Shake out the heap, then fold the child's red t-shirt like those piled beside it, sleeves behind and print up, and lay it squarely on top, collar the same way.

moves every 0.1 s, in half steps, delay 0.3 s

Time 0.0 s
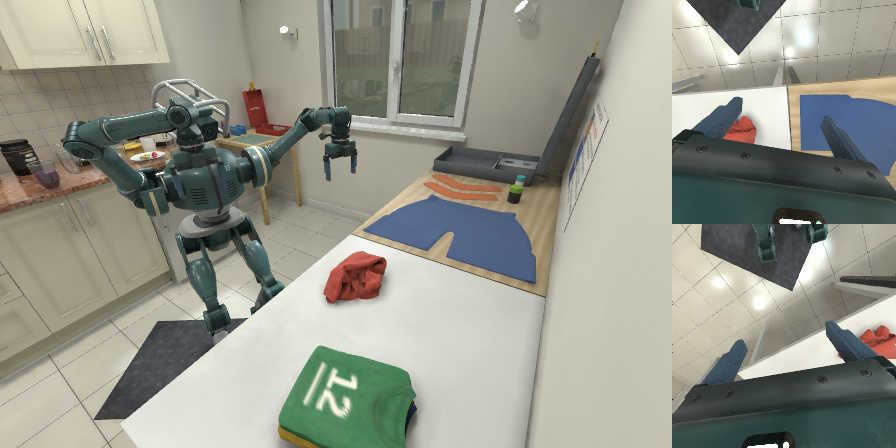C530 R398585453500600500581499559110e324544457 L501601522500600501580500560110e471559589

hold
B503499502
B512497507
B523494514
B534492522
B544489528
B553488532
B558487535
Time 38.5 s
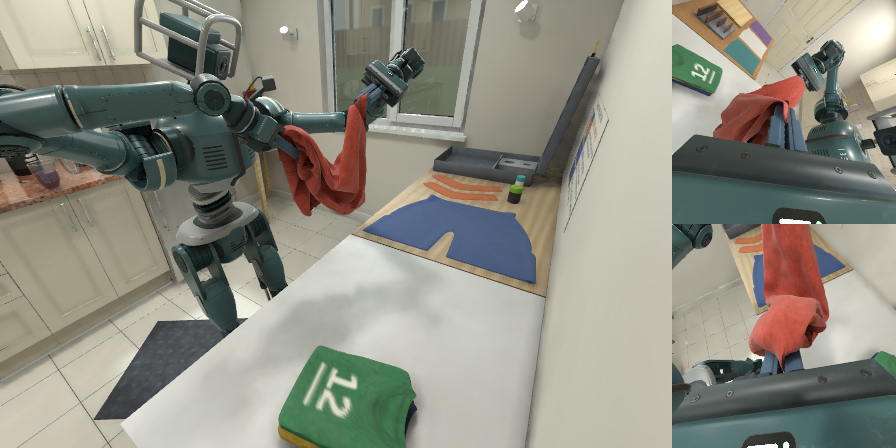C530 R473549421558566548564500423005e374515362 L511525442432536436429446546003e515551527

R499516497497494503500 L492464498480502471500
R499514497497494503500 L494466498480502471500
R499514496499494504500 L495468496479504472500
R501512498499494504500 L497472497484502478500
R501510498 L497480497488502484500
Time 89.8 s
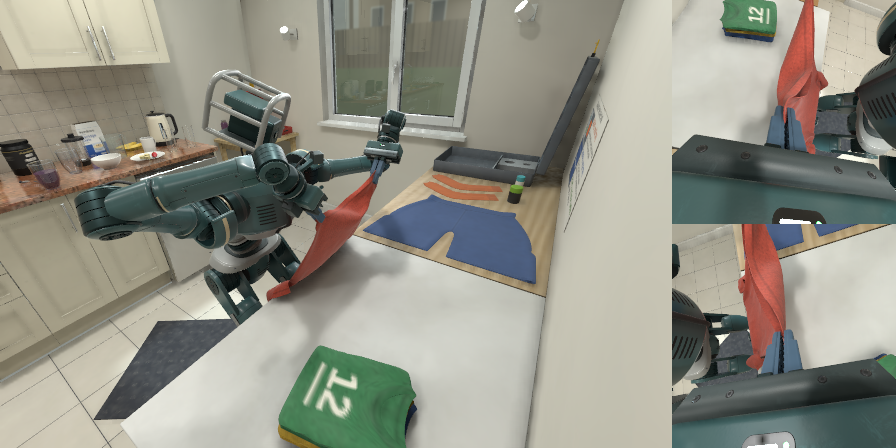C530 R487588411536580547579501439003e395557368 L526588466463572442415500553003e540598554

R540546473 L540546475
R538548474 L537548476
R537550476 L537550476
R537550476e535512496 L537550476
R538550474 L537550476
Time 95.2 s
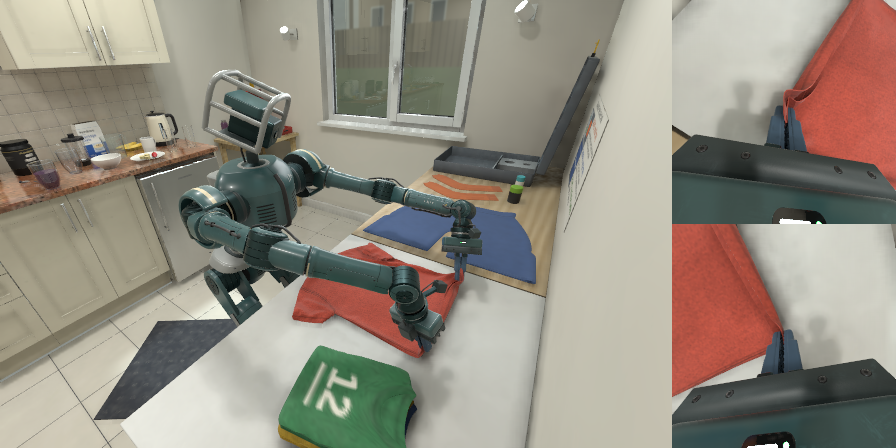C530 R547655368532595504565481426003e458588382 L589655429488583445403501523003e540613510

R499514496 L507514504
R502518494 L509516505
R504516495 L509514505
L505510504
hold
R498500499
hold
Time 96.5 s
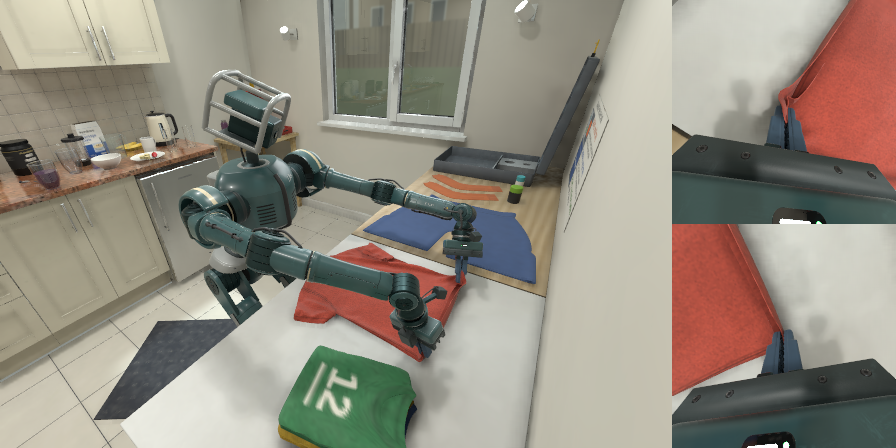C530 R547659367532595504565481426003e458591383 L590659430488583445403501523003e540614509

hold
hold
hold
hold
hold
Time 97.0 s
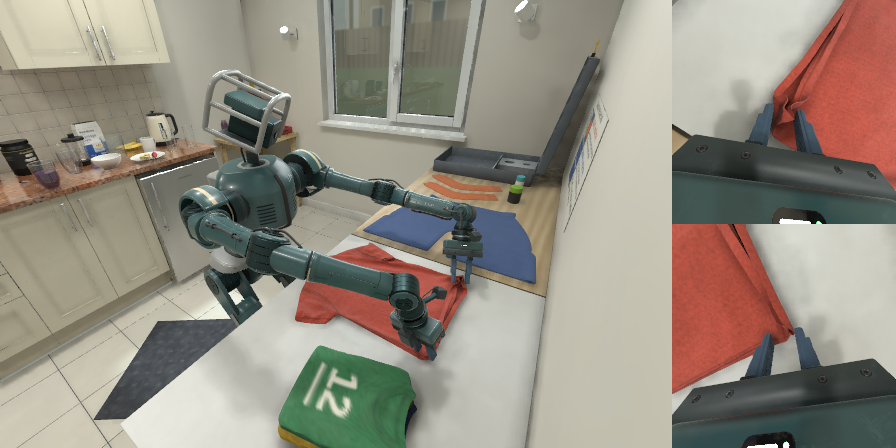C530 R547659367532595504565481426030e458591383 L590659430488583445403501523030e540614509

hold
R508496494496500492500 L510496495497500495500
R519494487492500487500 L520494490493500489500
R527490481487500481500 L528490484487500481500
R534486479484500478500 L535486482482500477500
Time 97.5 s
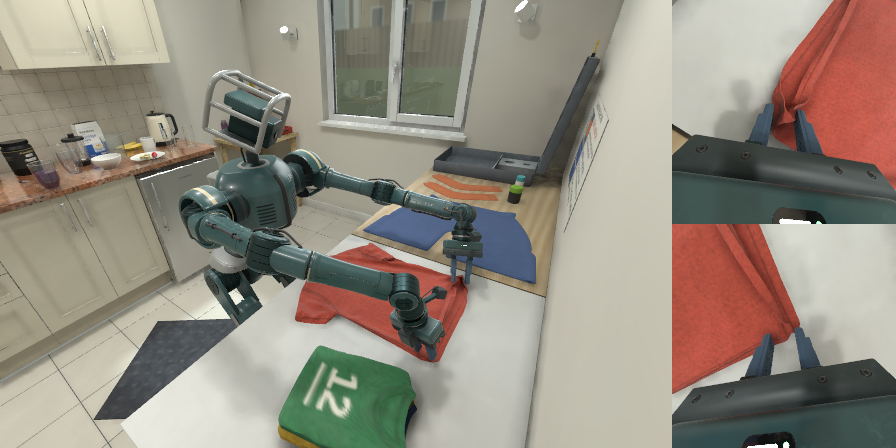C530 R547659367532595504565481426030e458591383 L591659430488583445403501523030e540614509

R529474480485500481500 L533476488485498481500
R519466487490500484500 L527466496490498484500
R506454494 L517452507494500492500
R496446499499500497500 L508444515
R491440503 L502442520
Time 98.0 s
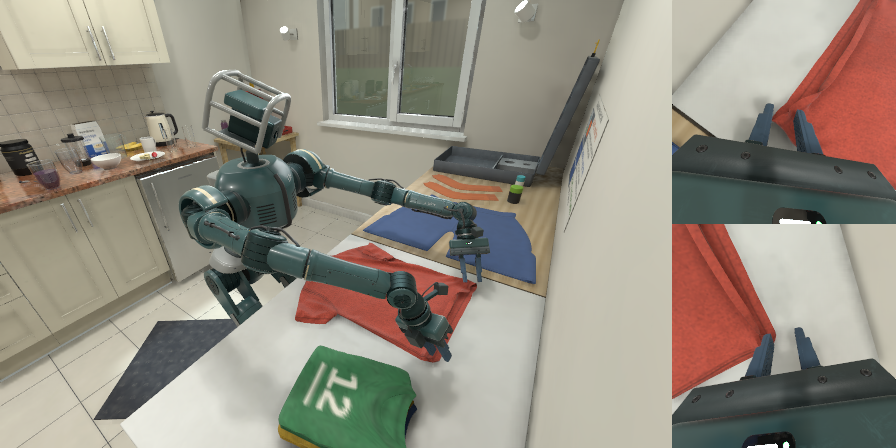C530 R554654362548587493560461430030e457589381 L599654426502577436404520521030e540614510

R487444508 L497446522
R479450514506496502500 L484450524499504502500
R470458522510494501500e468464483 L471456524501508504503
R459464529515492500500e461466477 L458464526503510505500
R454468533516490501503 L450468526502510507500
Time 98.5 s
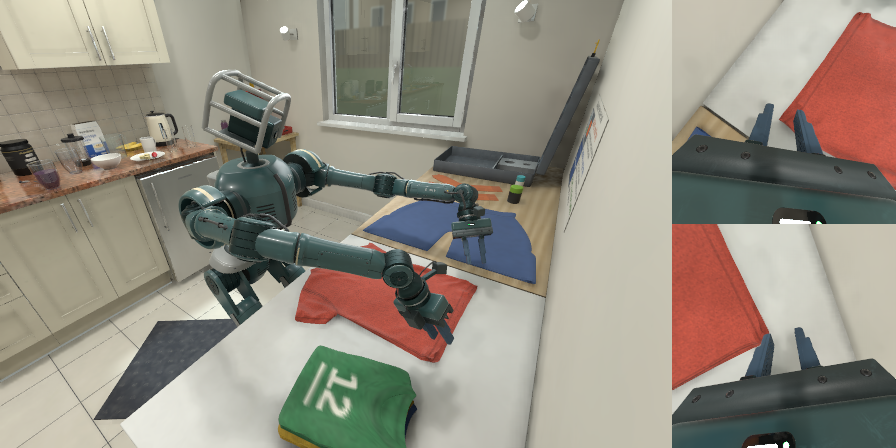C530 R553639363550586492559459430030e453580379 L600639431503575434405522521030e542609515

R454472533516490503500 L447472527502512507500
R454472533516490501503 L447470527502512507500
R453470535516490501500 L449470528502512507500
R453468535518490502500 L447470527501512509503
R453470535518490504500 L447470527502512507500
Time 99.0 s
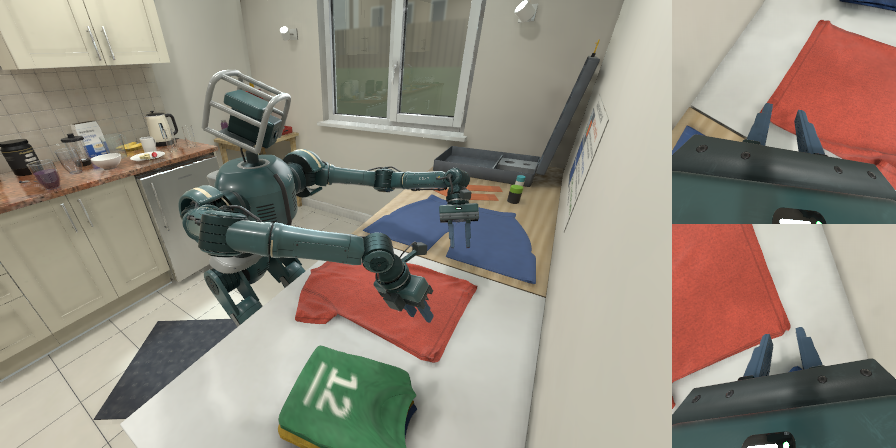C530 R541630371549587508565469431034e441572373 L587630438493576435406517530033e543608527

R454470533516490501500 L447470527502512507500
R451470535516490501503 L447468527502512507500
R451470535516490503500 L449470528502512507500
R454470533516490503500e461494490 L448470530502512507500
R454470533516490501500e461496490 L447470529501512509503
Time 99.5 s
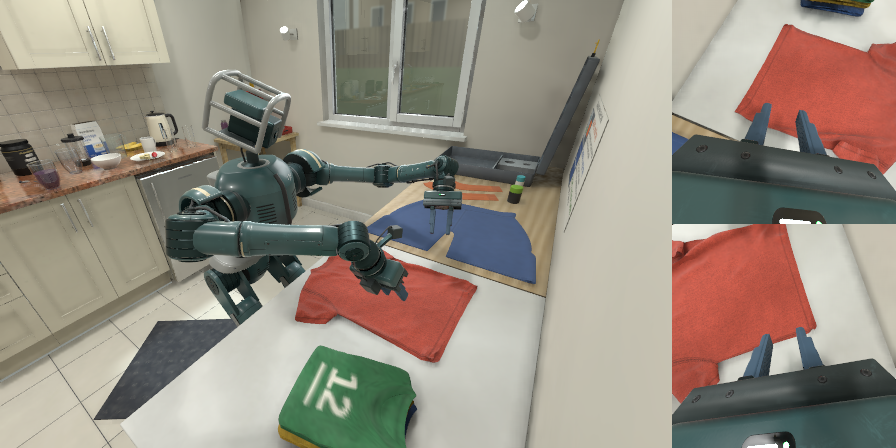C530 R528621381547584526572481433037e429570367 L573621445482576438409511540036e543607536

R451470535516490501500e461500490 L447470527501512509500
R451470535518490502500 L447470527502512507504
R453468535518490502503 L447468527502512507500
R454470532516490503500 L449470528502510507500
R462476526512492502500 L459476523501508504500
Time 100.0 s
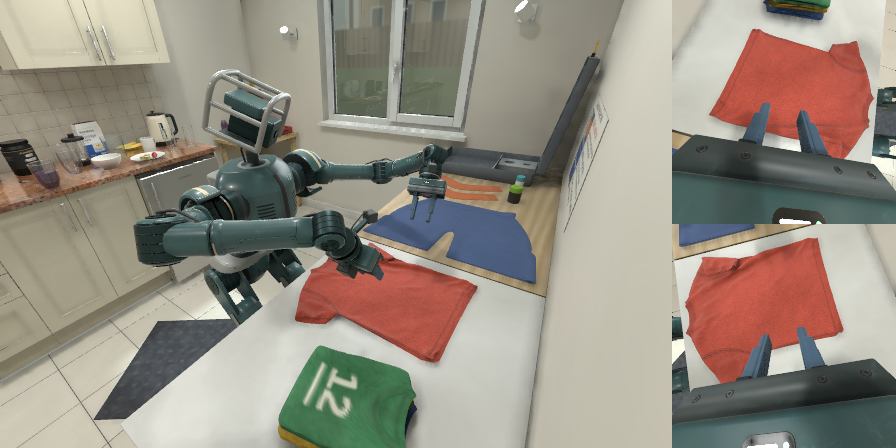C530 R515613390543580543578491438037e417569364 L558613453470575442413504550040e542606543

R473482519508494501500 L472484516501506504500
R486490510506496500500 L487492508
hold
L500500500500502500500
hold
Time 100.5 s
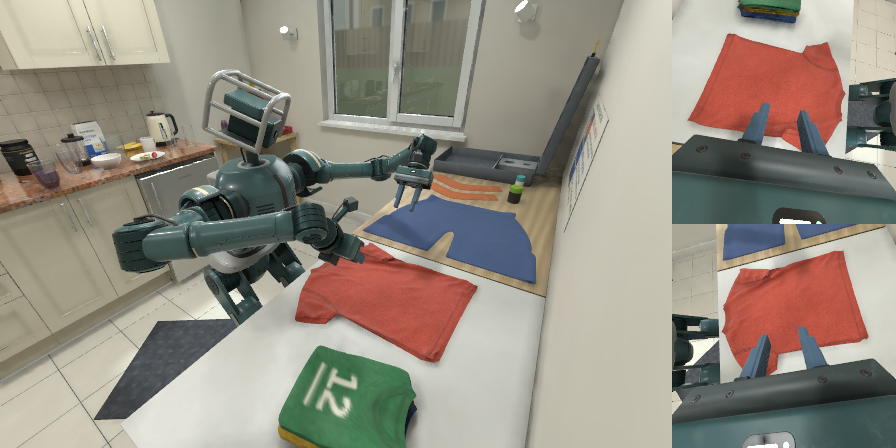C530 R505606397539574554582499443040e409571362 L547606459462575445417500556040e541604547

hold
R496506501497506503500 L497506503503494499500
R489514501496512507500 L495512509507486498500
R482520503494520511500 L493520515511480499500
R479526502492526512500e473480506 L492526518513474498500
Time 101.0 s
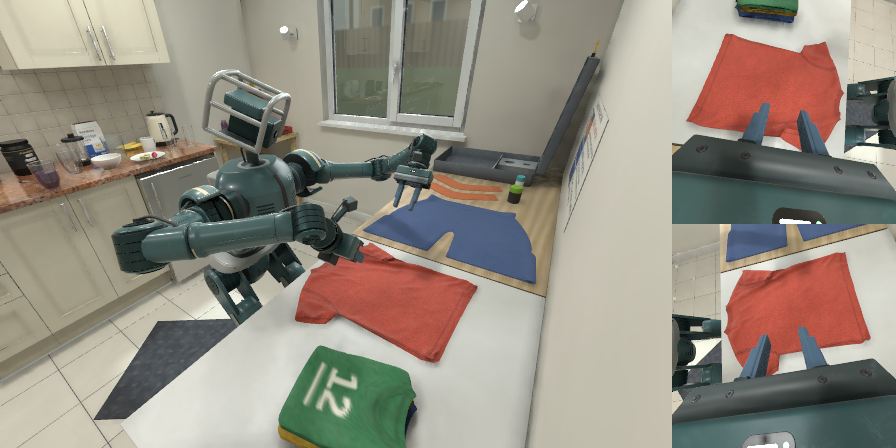C530 R505606397539574555582500442040e409571362 L547606459462575445418500557040e541604547

R475528500490528512500e472478508 L489530522516472497500
R474528502491528514503e476478509 L488528524516472497500
R474528502491528514500 L491526522514472496500
R477528501491528514500 L491528522516472497500
R475528500491528514500 L488528524516472497500
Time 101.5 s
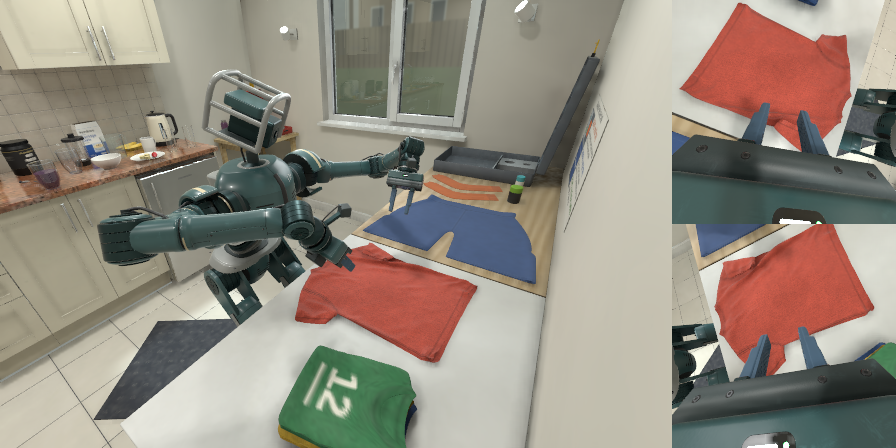C530 R499613398541581541567503426040e403567363 L545613464476582448407496537040e539604555

R474528502491530514500 L488528524516472497500
R472528502491528514500e496486507 L490528524516472497500
R472528502491528514500e499494502 L490528524516472497500
R474528502491528514500e504498501 L491526522514472496500
R474528502491528514500e508498501 L488528524514472496500
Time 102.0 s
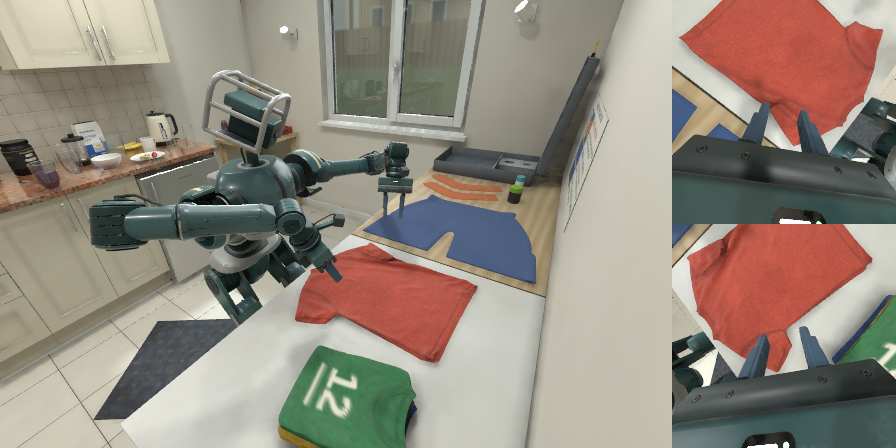C530 R492620398539589523544504411043e400561365 L542620470492589456401496510040e536603561

R475528500491528514500e510494503 L489528522516472497500
R475528500494530513500e512498502 L489528520515472499500
R479528502498530512500e514508496 L490528518513472504500
R480528502502530513500 L490530518511470506500
R480530502504530514500 L491530516511470506500
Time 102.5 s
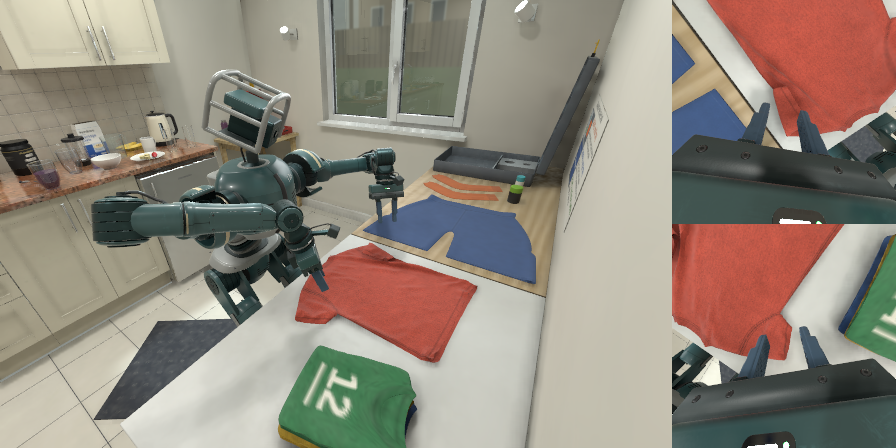C530 R485628399531595506519501402043e401560366 L539628476505595468401499483040e535602564

R480530502503528511500e513508498 L491530516510470507500
R481530500503528511500e513518494 L489530513510472507500
R479530500502530513500e514514494 L489530513510472507500
R480530502503530511500 L489530513510470507500
R480530502503530511500e514510496 L489530513511470506500
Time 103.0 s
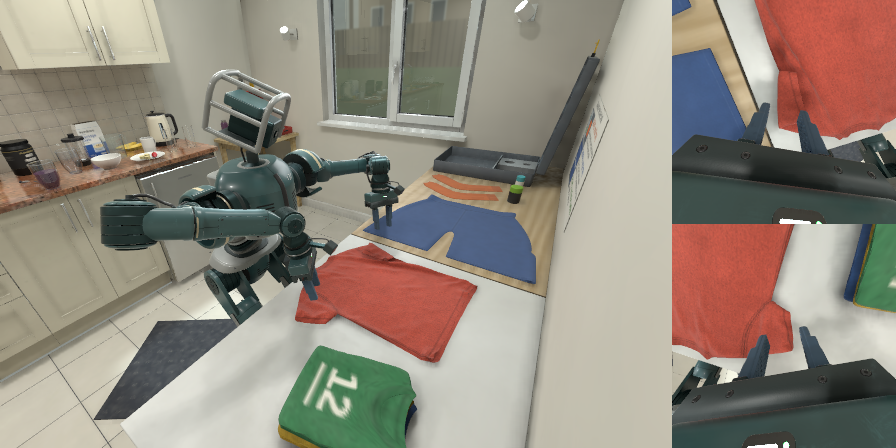C530 R479636399520598501491503400043e404561365 L536636481507598480410497456040e535603564

R480530502503530511500e513520492 L489530513511470506500
R480530502503530511500 L489530515510470507500
R480530502504530514500 L489528515510470507500
R482528503502528513500 L489528513511472506500
R485522501501522509500 L493524510509478505500
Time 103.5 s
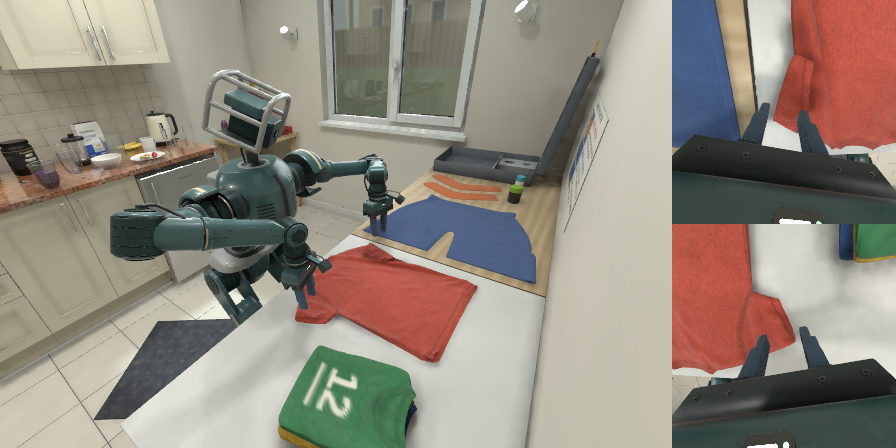C530 R474644399509600499462503407043e408565364 L533644484504600492427497432040e536605563

R489516501502516507500e504516495 L495516509507484504500
R494508500 L496508505e501498498
R498504499500504500500 Le501492498
hold
R499500502500500500500
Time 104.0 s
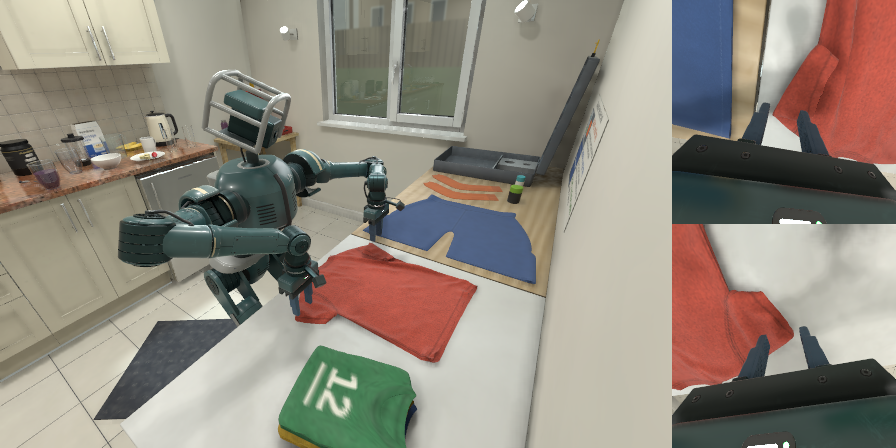C530 R470651400499600500444500417043e411568363 L531651488500600500443500418040e536608562

R500500500 L500500500500498500500
R500506500 L498506499
R500514500 L498516499
R502524501 L498526499
R502530501e509526492 L499530497
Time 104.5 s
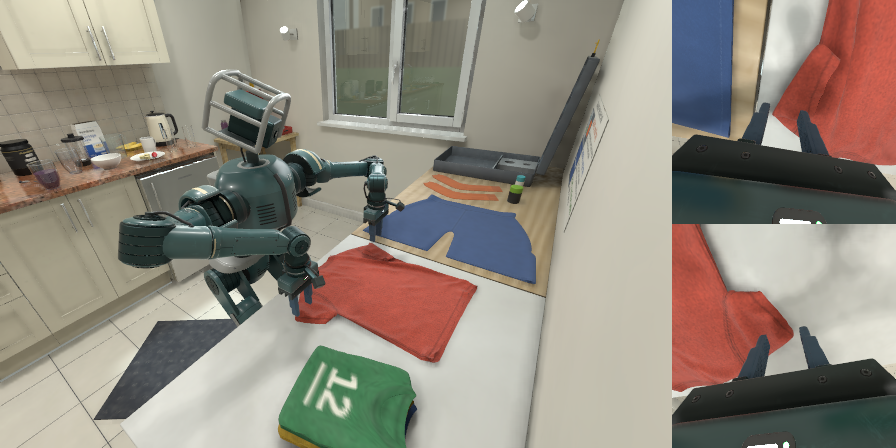C530 R470651400500600500443500418043e411569363 L531651487500600500444500417040e536607562

R500534500e506536489 L499532497
R500532500e507528492 L496532499
R502524501 L496526499
R502518501500498500500 L498518499
R500510500 L500510500
